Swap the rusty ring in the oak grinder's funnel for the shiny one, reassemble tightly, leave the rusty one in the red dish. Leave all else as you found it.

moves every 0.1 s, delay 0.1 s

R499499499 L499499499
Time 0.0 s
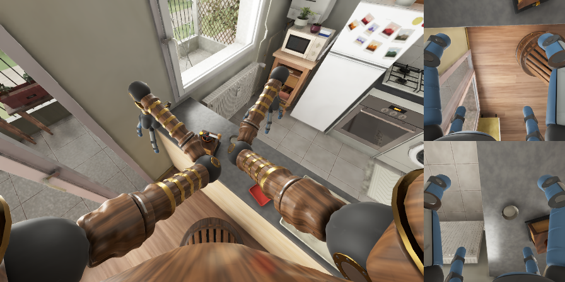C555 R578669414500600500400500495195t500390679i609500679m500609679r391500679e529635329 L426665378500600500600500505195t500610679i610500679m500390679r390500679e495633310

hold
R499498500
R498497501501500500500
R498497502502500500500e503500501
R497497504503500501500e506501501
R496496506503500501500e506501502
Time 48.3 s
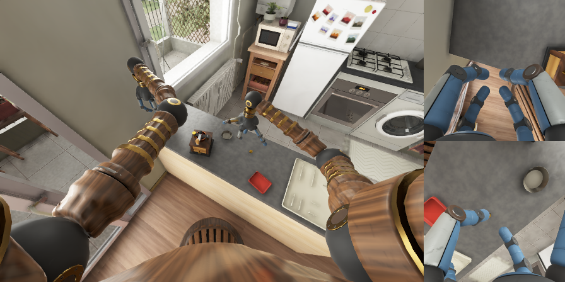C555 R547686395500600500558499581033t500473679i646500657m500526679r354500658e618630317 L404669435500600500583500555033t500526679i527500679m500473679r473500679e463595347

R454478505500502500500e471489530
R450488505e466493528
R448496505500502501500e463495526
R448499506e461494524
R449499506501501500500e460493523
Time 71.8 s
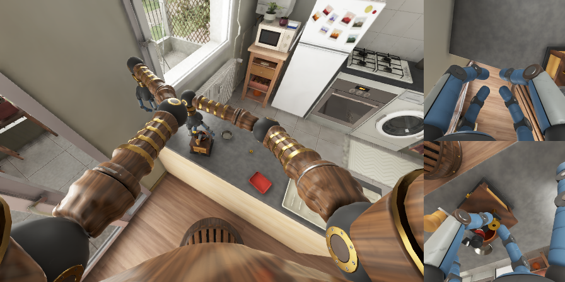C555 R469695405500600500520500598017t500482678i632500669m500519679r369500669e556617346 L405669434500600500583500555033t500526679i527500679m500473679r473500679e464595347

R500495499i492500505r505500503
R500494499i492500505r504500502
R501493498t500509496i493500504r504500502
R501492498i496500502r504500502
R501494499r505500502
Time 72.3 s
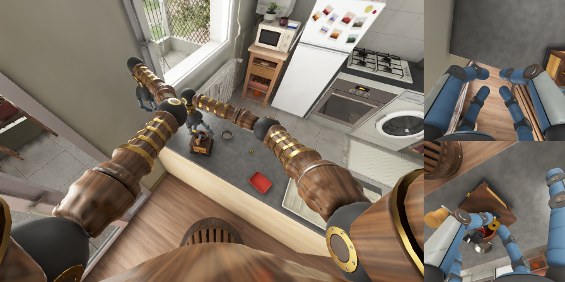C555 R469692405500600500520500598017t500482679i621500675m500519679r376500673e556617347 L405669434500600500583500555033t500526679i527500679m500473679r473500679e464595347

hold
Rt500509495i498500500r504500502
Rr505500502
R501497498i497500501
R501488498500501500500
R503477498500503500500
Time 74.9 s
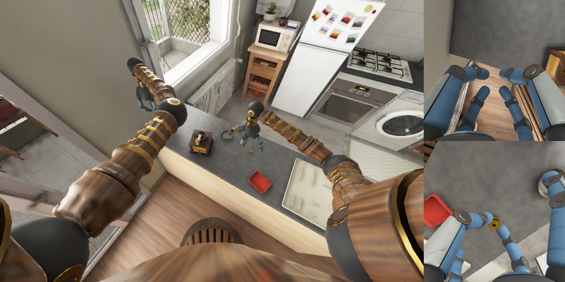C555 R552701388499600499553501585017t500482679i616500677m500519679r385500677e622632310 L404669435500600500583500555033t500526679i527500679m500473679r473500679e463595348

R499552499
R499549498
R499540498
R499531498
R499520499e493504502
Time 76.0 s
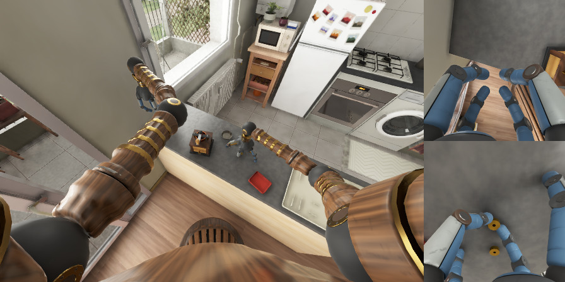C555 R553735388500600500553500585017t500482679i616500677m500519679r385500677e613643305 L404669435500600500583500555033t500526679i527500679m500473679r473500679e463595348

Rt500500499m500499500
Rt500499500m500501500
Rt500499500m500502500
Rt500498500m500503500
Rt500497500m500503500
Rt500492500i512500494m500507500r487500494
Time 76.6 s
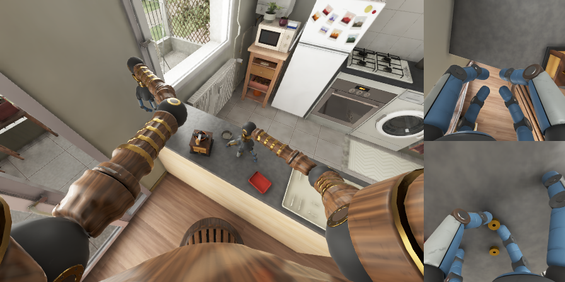C555 R553735388500600500553500585021t500480679i616500677m500521679r385500677e613643305 L404669435500600500583500555033t500526679i527500679m500473679r473500679e463595348

Rt500492500i517500491m500508500r480500489
Rt500493500i520500488m500506500r477500486
Rt500495500i516500489m500502500r485500489
R499494499t500499500i514500489m500499500r488500490 L502496497
R499485499t500503499i508500493m500497499r494500495 L508490495
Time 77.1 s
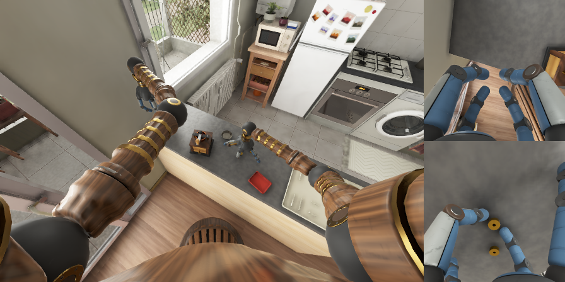C555 R553735388500600500553500585038t500470678i639500664m500528678r361500663e613643305 L404669434500600500583500555033t500526679i527500679m500473679r473500679e464595347

R500475499t500508497i499500501m500492496r501500501 L519490490
R500467498t500501501i503500498m500500501r498500498 L531498484
R500467498t500499500i502500498m500500501r498500499e507489508 L541505481
R500473499t500501500i498500501m500496499r501500501 L544506480
R500482499t500500501i502500499m500502501r498500498 L544507480e534508482
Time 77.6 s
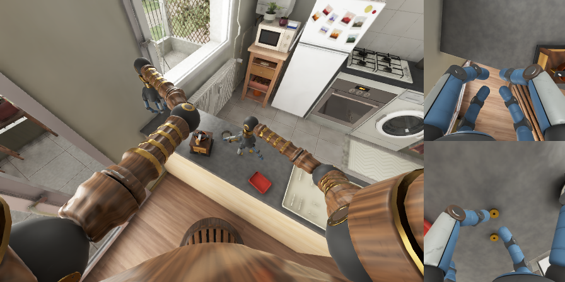C555 R553722388500600500553500585032t500474678i644500659m500525678r356500659e617640305 L418668429500600500583500555033t500526679i527500679m500473679r473500679e478598342

R498492499 L544508480e533507481
Rm500504502 L544507480e531506480
Rr499500499 L543507480
L543507480
L544507480
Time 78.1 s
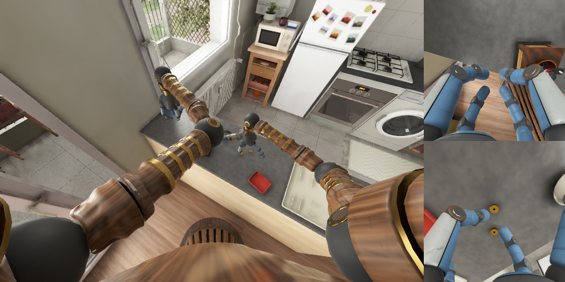C555 R552717388500600500553500585033t500474679i646500658m500526679r354500657e618639306 L442672419500600500583500555033t500526679i527500679m500473679r473500679e498603329

L544507480
L544507480e524503477
L543507481499501500500e522501477
L542506481e520502478
L535507483
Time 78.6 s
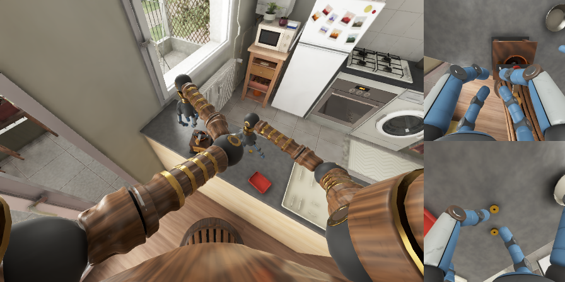C555 R552718388500600500553500585033t500474679i646500658m500526679r354500657e617639307 L467676409500600500584500555033t500526679i527500679m500473679r473500679e513606314

L526506487
L514504492
L504502497
hold
L499499499
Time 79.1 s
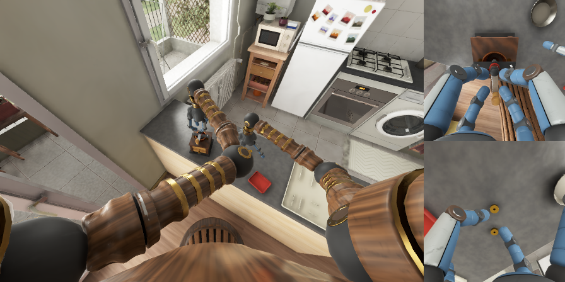C555 R552717388500600500553500585033t500474679i646500658m500526679r354500657e617639307 L480679404499600500584501555033t500526679i527500679m500473679r473500679e519608307

hold
hold
L499499498
hold
R498499499
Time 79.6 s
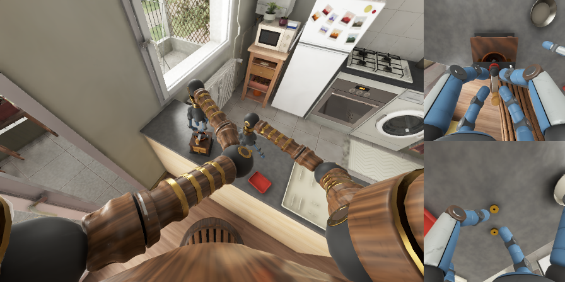C555 R552717388500600500553500585033t500474679i646500658m500526679r354500657e617639307 L480679404500600499584501555033t500526679i527500679m500473679r473500679e519608307

hold
hold
hold
Rt500499500m500501500
Rt500488504i495500504m500512504r505500504
Rt500468508i484500512m500538508r516500512
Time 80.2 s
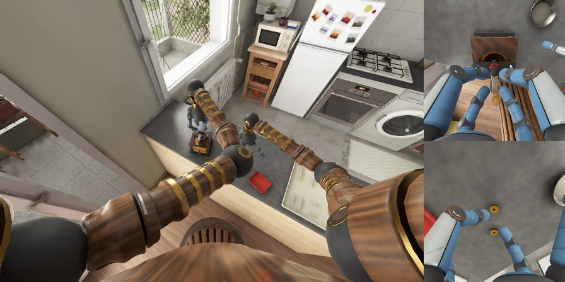C555 R552717388500600500553500585033t500474679i646500658m500527679r354500657e617639307 L480679404500600499584501555033t500526679i527500679m500473679r473500679e519608307

Rt500440505i474500517m500563504r528500518
Rt500436497i472500516m500561498r530500517
Rt500454493i478500511m500541495
Rt500476493i488500505m500527493r511500505
Rt500490497
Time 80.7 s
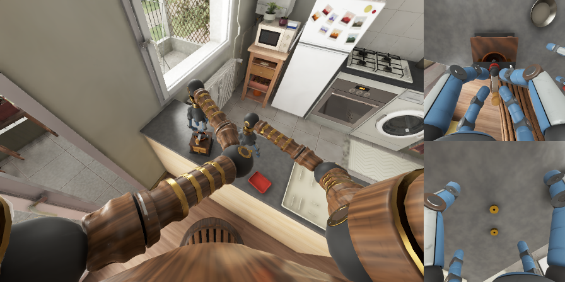C555 R552717388500600500553500585175t500400682i615500677m500595683r386500677e617639307 L480679404500600499584501555033t500526679i527500679m500473679r473500679e519608307

Rt500497499
Rt500502500i498500500m500501499r502500500 L499500499
Rt500514500i493500500m500494500r508500500 L499506499
Rt500512500i488500500m500488500r512500500 L499514498
Rt500509499i488500500m500489500r511500500 L499519498
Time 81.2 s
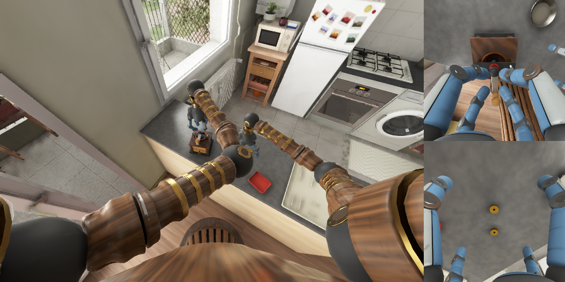C555 R552717388500600500553500585191t500396680i607500679m500607679r393500679e617639307 L480680404500600499584501555033t500526679i527500679m500473679r473500679e519608307

Rt500504499i489500499m500490499r511500499 L500520499
Rt500504500i489500500m500490500r511500500 L499519499
Rt500504500i488500500m500489500r511500500 L499516499
Rt500506500i487500500m500488500r512500500 L499509498
Rt500507500i488500500m500489500r511500500 L499502498
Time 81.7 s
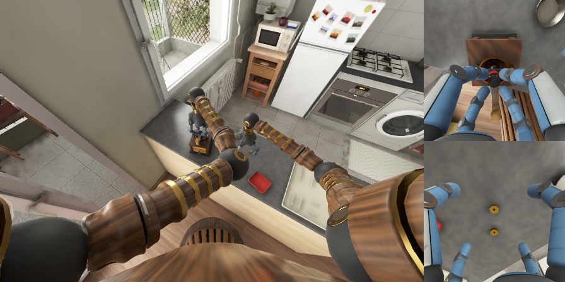C555 R552717388500600500553500585158t500409679i586500679m500587679r414500679e617639307 L480691404500600499584501555033t500526679i527500679m500473679r473500679e516614306

Rt500508500i488500500m500489500r511500500
Rt500508500i488500500m500488500r512500500
Rt500508500i488500500m500488500r512500500
Rt500509500i488500500m500488500r512500500
Rt500509500i488500500m500488500r512500500 L498499499
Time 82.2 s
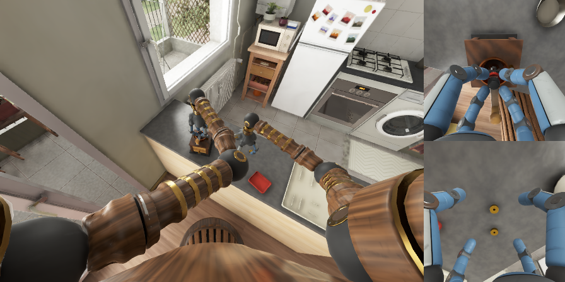C555 R552717388500600500553500585131t500420679i569500679m500571679r430500679e617639307 L480691404500600499584501555033t500526679i527500679m500473679r473500679e516614306

R498499499t500509500i489500500m500488500r512500500
Rt500511500i495500500m500495500r505500500 L498499499
Rt500512500i496500500m500494500r505500500
Rt500512500r503500500
Rt500501499i496500499m500495499r505500499
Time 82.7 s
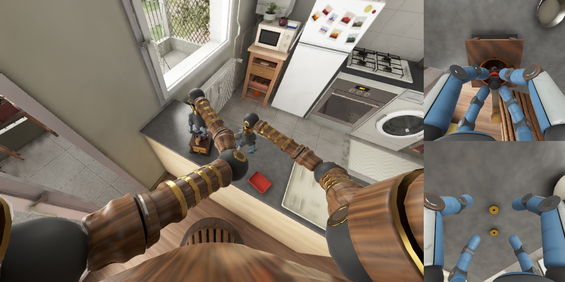C555 R552717388500600500553500585101t500437679i556500679m500558679r443500679e617639307 L480691404500600499584501555033t500526679i527500679m500473679r473500679e516614306

Rt500504499i491500498m500491498r509500498 Lt500497500i497500500m500503500r503500500
Rt500501500i500500501m500499500r501500500 Lt500495500i495500500m500505500r505500500
Rt500506500i497500500m500496500r503500500 Lt500495500i495500500r505500500
Rt500501500i504500501m500504501r496500501 Lt500495500i495500500m500505500r505500500
Rt500502500 Lt500495500i495500500m500505500r506500500
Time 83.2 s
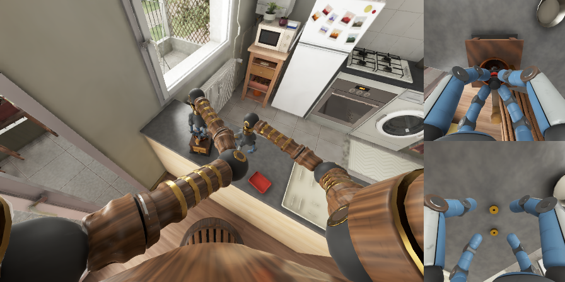C555 R552717388500600500553500585088t500444679i552500679m500551678r449500678e617639307 L480691404500600499584501555025t500522679i523500679m500477679r477500679e516614306

Lt500495500i495500500m500501500r501500500
Lt500500499i494500499r500500499
Lt500494497i492500496m500510495r510500495
Lt500488493i483500490m500521489r521500489
Lt500485492i481500488m500523487r524500487
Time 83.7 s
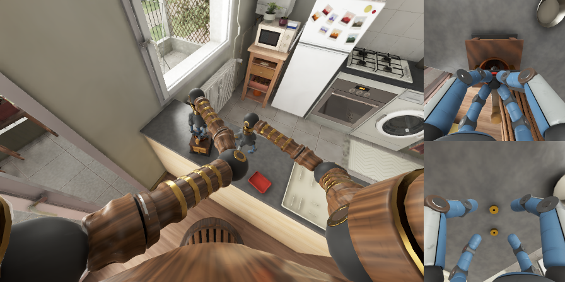C555 R552717388500600500553500585089t500446679i554500679m500554679r446500679e617639307 L480691404500600499584501555019t500518679i518500679m500479679r479500679e516614306

L499498499
L499495499m499521488
L499491499r523498487e501493504
L499489498
L499489498t500486492i481499488m498523487r524498486
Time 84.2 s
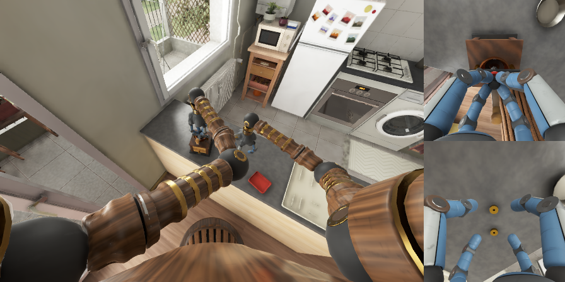C555 R552717388500600500553500585089t500446679i554500679m500554679r446500679e617639307 L480690404500600499584500555018t500517678i517500678m501480679r480501679e517612306

L499489499t500484491i478499486m498526485r527498484
L499489499t500482489i476499484m498528482r529498482
L499489499i475500483m499530481r531498480
L499489499
L499489499m498530481
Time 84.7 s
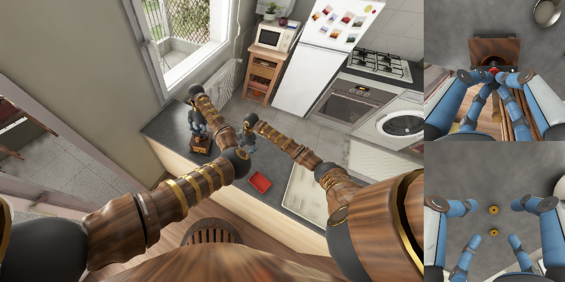C555 R552717388500600500553500585089t500446679i554500679m500554679r446500679e617639307 L480685404500600500584500555017t500517678i516500678m500480679r480501679e518610306

L499488498
L499485499
L499482499
L499480498i478497486r530497481
L499481498
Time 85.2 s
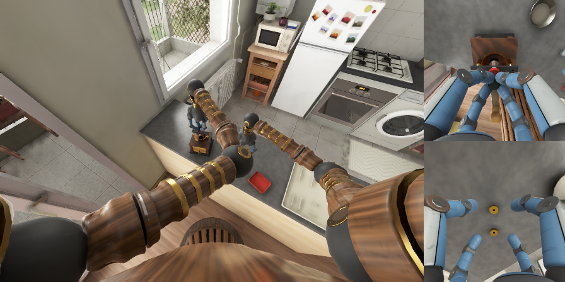C555 R552717388500600500553500585089t500446679i554500679m500554679r446500679e617639307 L480678404500600500584500554017t500516678i515502677m500480679r480501679e519608307

L499488499
hold
hold
hold
R499498499500499500500 L498498499t499483489i478496486m497531480r531497480
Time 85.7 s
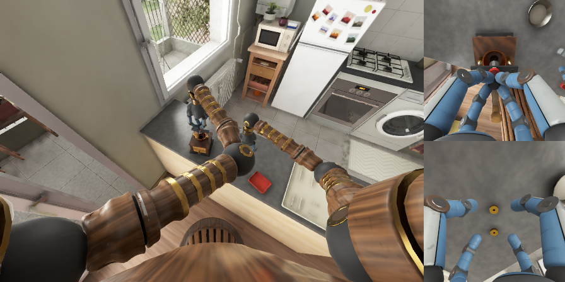C555 R552717388500600500553500585089t500446679i554500679m500554679r446500679e617639307 L480673404500600500584500555017t500516678i515501677m500480679r480501679e520606307

R495489500500495500500 L492498501
R488480501500490500500 L484498504e492496512
R475476504500486500500 L472498509t499483490i479496487m498531480e486495519
R463476507500483500500 L463498514
R458476508500482499500e482482534 L454498518
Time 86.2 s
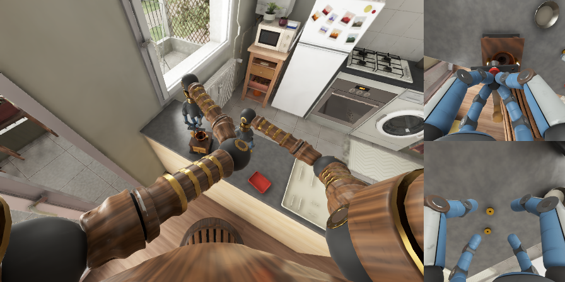C555 R544709390499600500537501593089t500446679i554500679m500554679r446500679e616636312 L471673407500600499584501555017t500516678i515500677m499479679r480501679e516605312

R458476508500482500500e481481534 L450498519t499484490r531496480
R459476508500481500500e479482531 L449497518t499484490
R460477507501481500500e476482530 L450496518t499484490r531494479
R460478507500482501500e474482529 L451496518t499484491i480499488m502531480
R459480508500482501500e471482528 L450496518t498484491
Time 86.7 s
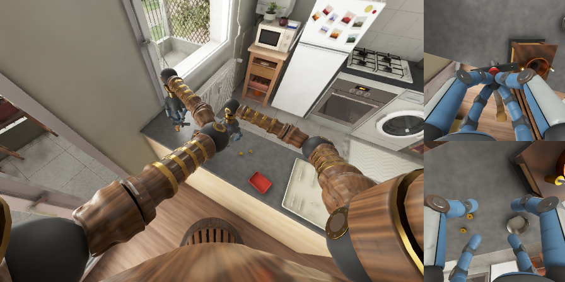C555 R522697394501600500502500600089t500446679i554500679m500554679r446500679e606626329 L445673418500600499584501555016t500516677i515499677m497480679r480502679e501603327

R457484508500482500500e467483527 L449497519t498484490r532493479
R455489508500482500500e464484525 L449497519t498484490m502531479
R454493509501482501500e462486523 L449498518t498485490i480499488r532493479
R454496509501482501500e460487520 L451497518t498485490
R456498508501482500500e457488518 L458497515t498485491i480499488m501532479
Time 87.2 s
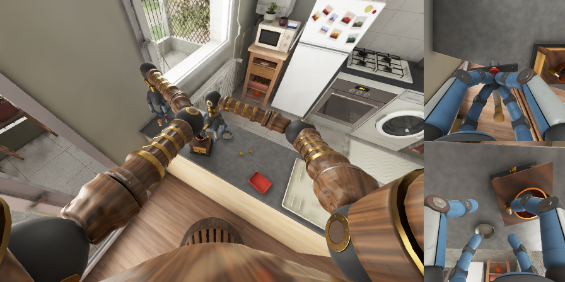C555 R496691400500600500465500594089t500446679i554500679m500554679r446500679e584615344 L415672430500600499584501555017t500516677i516499677m499479679r480501679e474598343

R458498506500483500500e458487515 L467496512t498485491r532493479
R468498505500487501500 L478497507t498485491
R479498503501492501500 L488497503t498485491
R490499501501496501500 L497497500t498485491
Lt498485491
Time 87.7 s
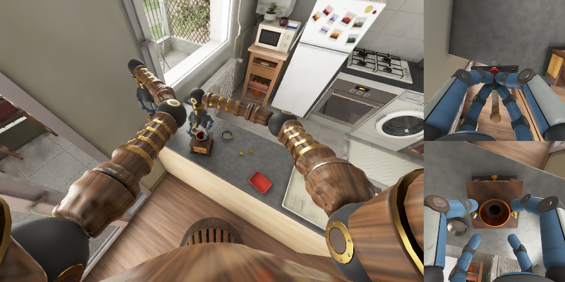C555 R481691403501600499446501584089t500446679i554500679m500554679r446500679e571611349 L404672434500600499584500555017t500516678i516501677m500479679r480500679e464596347

Lt498485491i481497488
Lt498485491m498532478
Lt498485492i481496489
Lt498486491r531496479
R501499498 Lt498485491
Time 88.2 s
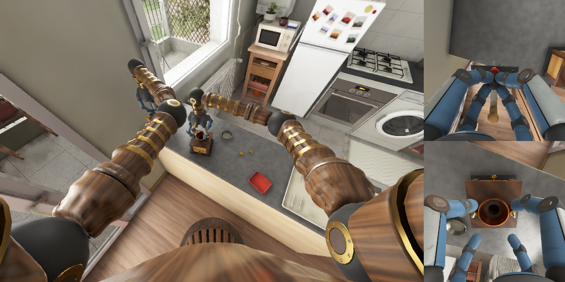C555 R480691403500600500445500584089t500446679i554500679m500554679r446500679e570611349 L404671434500600499584500555017t500516678i517501677m501479679r480499679e463596347

R502499498 L501498498t498485491i481495489r532496478
Lt498486492
Lt498486492m497533478r531496479
L501498498t498486492
Lt498486492i481495489r531497479
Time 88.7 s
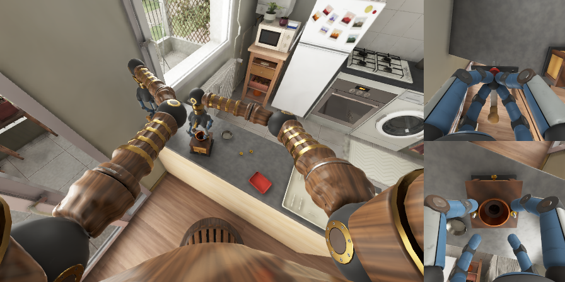C555 R481691403500600500446500584089t500446679i554500679m500554679r446500679e570611349 L404672434500600499584500555017t500516678i517501678m501479679r481499679e463596347

R500504498 Lt498486492
R500512498 Lt498486491i481494489
R501518498500499500500 Lt498486492
R501519498 Lt498486492
R501518498 Lt498486492
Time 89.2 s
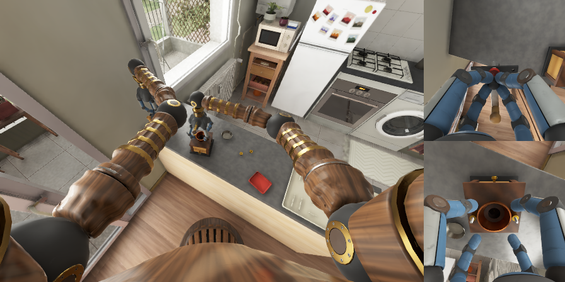C555 R481697403500600499445501583089t500446679i554500679m500554679r446500679e569613348 L404672434500600499584500555017t500516678i517500678m500479679r481500679e463596347

R501516499 Lt498486492i482495490
R501511498e494502500 Lt498486492
Lt498486492m497533477
R501500499 Lt498486492r532495478
Lt498486492
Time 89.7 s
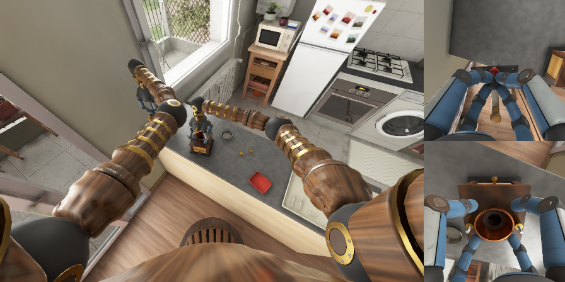C555 R481703403500600500445500583089t500446679i554500679m500554679r446500679e568616347 L404671434500600499584500555017t500516678i517500678m500479679r481500679e463596347

Lt498486492
Rt500504500i495500500m500495500r505500500 Lt498487492
Lt498487492
Rt500505500i495500500m500495500r505500500 Lt498487492
Rt500504500i495500500m500495500r505500500 Lt498487492
Rt500504500i495500500m500495500r505500500 Lt498487492
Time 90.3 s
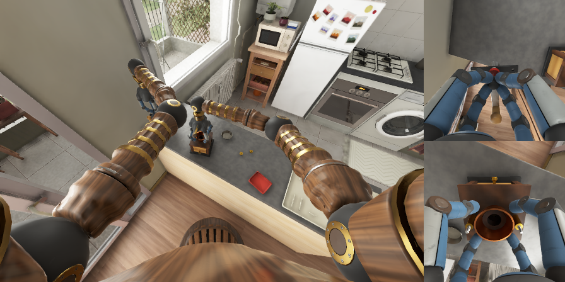C555 R481703403500600500445500583080t500450679i549500679m500549679r451500679e568616347 L404671434500600499584500555017t500516678i517500678m500480679r481500679e463596347

Rt500504500i495500500m500495500r505500500 Lt498487492
Rt500504500i495500500m500495500r501500500 Lt498487492
Rt500501500i498500499m500498499r502500499 Lt498487492i483495490
Rt500503499i494500498m500493498r507500498 Lt498487492m498534476r532494478
Rt500506498i489500496m500489496r512500496 Lt498487492
Rt500508497i487500496m500487496r513500496 Lt498487492
Lt498487492
R500494498 Lt498488493
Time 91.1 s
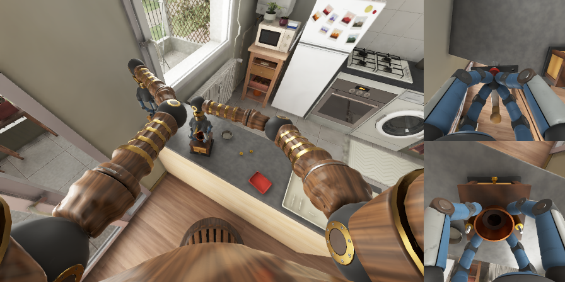C555 R481703403500600500445500583071t500454679i545500679m500545679r455500679e568616347 L404671434500600499584500555017t500516678i517500678m500480679r481500679e463596347

R500488498 Lt498488493
R501483499 Lt497488493i483494491
R501481499 Lt497488493
R501478498 Lt497488493
R501474498 Lt497488493
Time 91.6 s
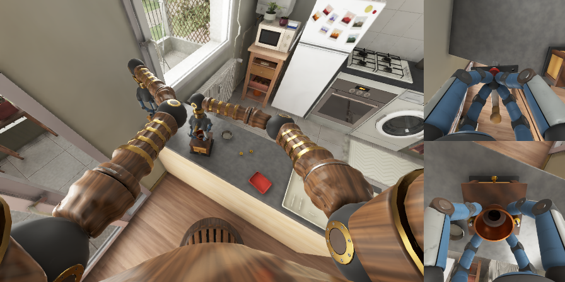C555 R481697403500600500445500583070t500455678i545500679m500545679r455500679e570614348 L404671434500600499584500555017t500516678i517500678m500480679r481500679e463596347

R510474492e511490503 Lt497488493
R525482481e529497497 Lt497488493
R538490473e541505490 Lt497488493r532493478
R543496469e544510484 Lt497488493i483495490
R544502469e542511481 Lt497488493
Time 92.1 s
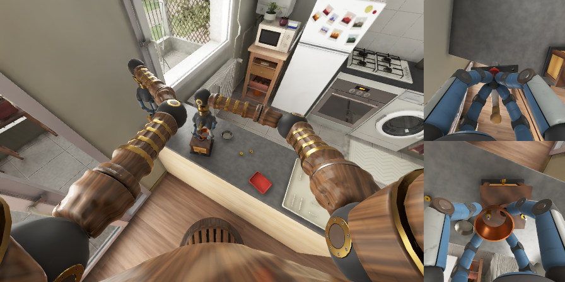C555 R491687396500600500445500583070t500455678i545500679m500545679r455500679e584612346 L405672434500600499584500555017t500516678i517499678m500480679r481500679e464596347

R543510469e539513478 Lt497488493
R539517471e535514476 Lt497488493
R535526473e529516475 Lt497489493
R532533476e524517475 Lt497489493
R529537477e521517475 Lt497489494
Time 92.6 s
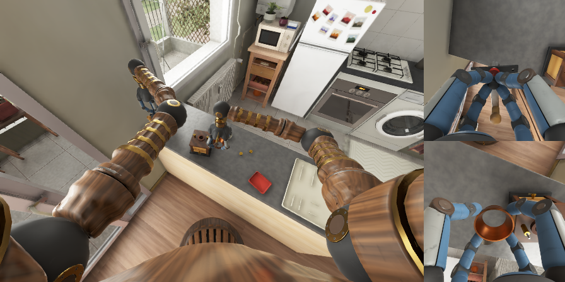C555 R512694381499600500445499583070t500455678i545500679m500545679r455500679e605621333 L404672434500600499584500555017t500516678i517499678m500480679r481500679e463596347

R528537478e519515475 Lt497489494i483495491
R528538478e518514475 Lt497489494m497535475
R526538481e514513477 Lt497489494
R521538484e509513480 Lt497489494
R514534489e502511487 Lt497489494r531492478
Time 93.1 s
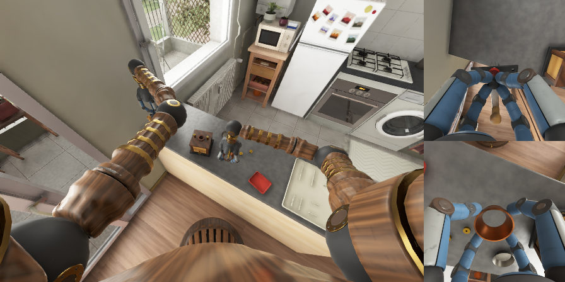C555 R528716370499600500445500583070t500455678i545500679m500545679r455500679e617629318 L404672434500600499584500555017t500516678i518500678m500480679r481500679e463596347

R505528494e496509494 Lt497489494
R500520498e493507499 Lt497489494
R499513499e493505501 Lt497489494
R499507499e495503502 Lt497489494
Lt497489494
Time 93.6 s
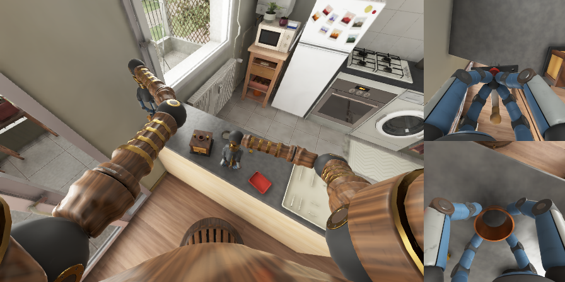C555 R532730367500600499445500583070t500455678i545500679m500545679r455500679e617634313 L404672435500600499584500555017t500516678i518500678m501480679r481500679e463596347

Lt497489494
Lt497489494
Lt497489494
Lt497489494
Lt497489494r531491478
R499499499 Lt497489494
Lt497489494
Lt497489494
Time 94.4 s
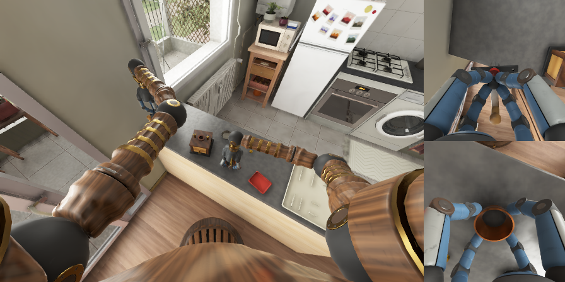C555 R531731368500600500445500583070t500455678i545500679m500545679r455500679e617634313 L404671435500600499584500555017t500516678i518500678m501480679r481500679e463596347

R499498499 Lt497489494
Lt497490494
R499499499t500506498i491500497m500491497r509501497 Lt497490494
Rt500502499i497500499m500497499r503500499 Lt497490494
Rt500499500i501500500m500501500r499500500 Lt497490494
Rt500499500i501500500m500501500r499500500 Lt497490494
Rt500498500i502500500m500502500r498500500 Lt497490495
Rt500498500i502500500m500502500r498500500 Lt497490495
Rt500494500i506500500m500506500r494500500 Lt497490495
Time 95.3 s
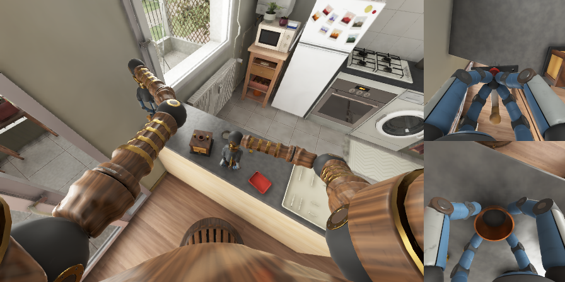C555 R531731368500600500445500583075t500452679i547500679m500547679r452500679e617634313 L404671435500600499584500555017t500517678i518500678m501480679r481500679e463596347

Ri507500500m500507500r494500500 Lt497490494m496535474
Rt500496500 Lt497490494
Lt497490494
R500498499 Lt497490494
R500489499 Lt497490495r531491479
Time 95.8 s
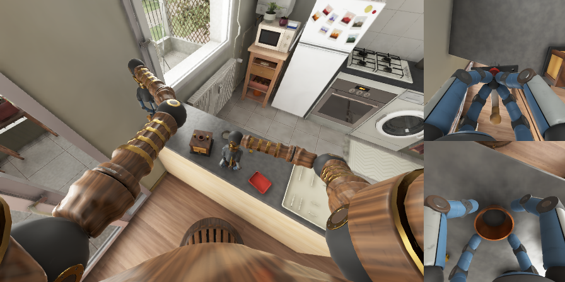C555 R531731368500600500445500583088t500446679i554500679m500554679r446500679e617634313 L404671435500600499584500555017t500517678i518500678m501480679r481500679e463596347

R499479499 Lt497490495
R495471501 Lt497490495
R490467505 Lt497490494
R482464512e487487523 Lt497490494
R473464517e480486529 Lt497490494
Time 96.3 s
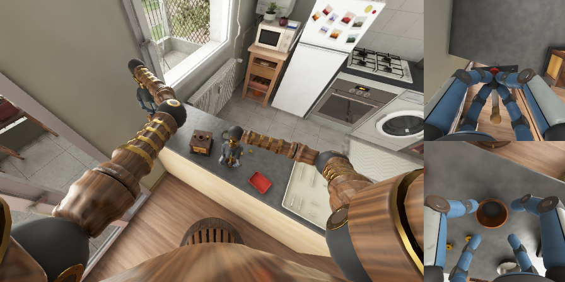C555 R529719369500600500445500583088t500446679i554500679m500554679r446500679e618631316 L404671435500600499584500555017t500517678i518500678m501480679r481500679e462596347

R470464520e476486531 Lt497490494
R470464520e475486529 Lt497490494
R469465519e473484529 Lt497490495
R469467520 Lt497490495
R466473523 Lt497490495
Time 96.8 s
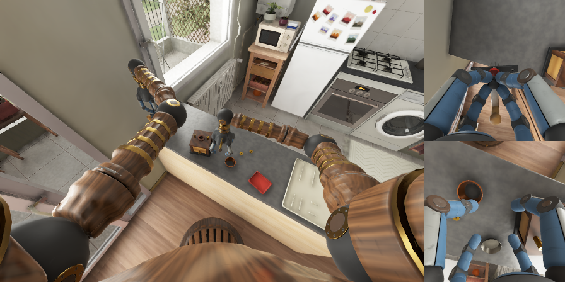C555 R512698381500600499445501583088t500446679i554500679m500554679r446500679e603621334 L404672434500600499584500555017t500517678i518500678m501480679r481500679e463596347

R463481525 Lt497490494
R460490526 Lt497490494
R459495527e454487522 Lt497490494
R461498526e454487519 Lt497490494
R465500524e456489515 Lt497490494
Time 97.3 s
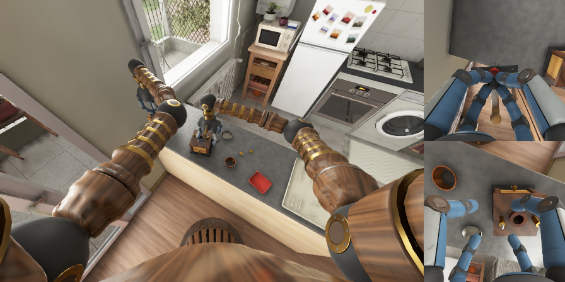C555 R491691395500600499445501583088t500446679i554500679m500554679r446500679e580614346 L404672434500600500584500555017t500517678i518500678m501480679r481500679e463596347

R474503518e466493509 Lt497490494
R484505511 Lt497490495
R494504504 Lt498490495
Lt498490495
Lt498490494
